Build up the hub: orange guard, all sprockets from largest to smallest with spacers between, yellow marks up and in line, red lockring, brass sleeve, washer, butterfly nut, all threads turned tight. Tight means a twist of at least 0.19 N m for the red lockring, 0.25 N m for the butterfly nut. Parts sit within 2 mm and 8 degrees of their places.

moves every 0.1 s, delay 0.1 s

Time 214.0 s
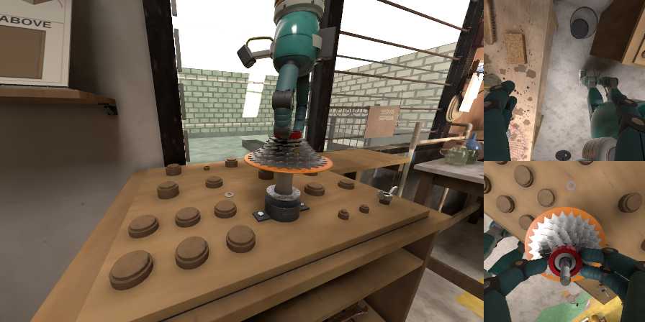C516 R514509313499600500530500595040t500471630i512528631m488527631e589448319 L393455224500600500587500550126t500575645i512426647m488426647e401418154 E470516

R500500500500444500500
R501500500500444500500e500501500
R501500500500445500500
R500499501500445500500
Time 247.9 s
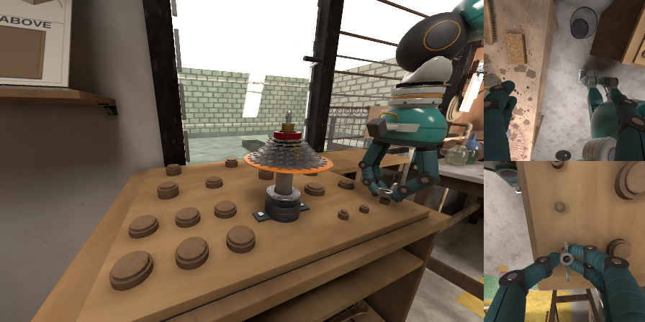C516 R565534320500600500464500593011t500487645i512514647m488514646e620442282 L393456224500600500587500550126t500575645i512426647m488426647e401418154 E470516

R500490500i500494498
R500492500t500506498m500496499
R500496500
hold
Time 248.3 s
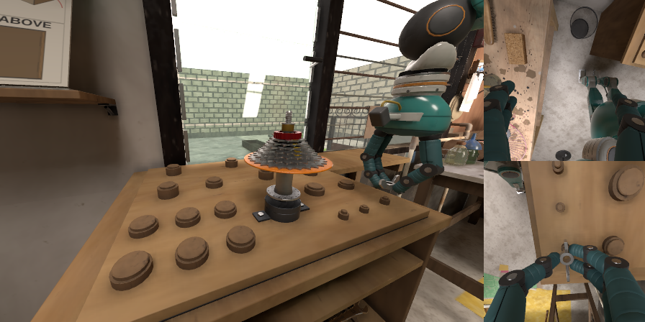C516 R565530320500600500464500593010t500487645i512514647m488514646e620441280 L393456224500600500587500550126t500575645i512426647m488426647e401418154 E470516

hold
R494494500500489500500
R487487499500477500500i500493498
R480480498500465499500e498506510
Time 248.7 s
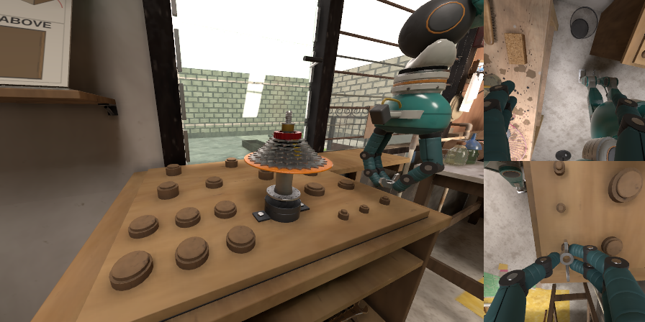C516 R564529320500600500458500591010t500487645i512514647m488514646e620441280 L393456224500600500587500550126t500575645i512426647m488426647e401418154 E470516

R476476497500456499500e497508514
R472473497499450500500
R472473497499449500500
R472473497499448500500
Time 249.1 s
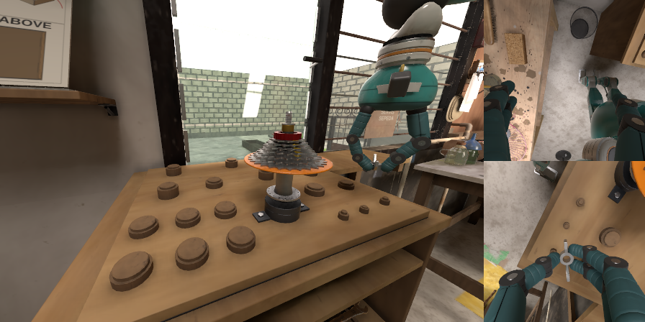C516 R554519319500600500413500550010t500487645i512513647m488514646e619444286 L393456224500600500587500550126t500575645i512426647m488426647e401418153 E470516

R472472497500448500500
R471472497500448500500
R471472497499448500500
R472473497499449500500
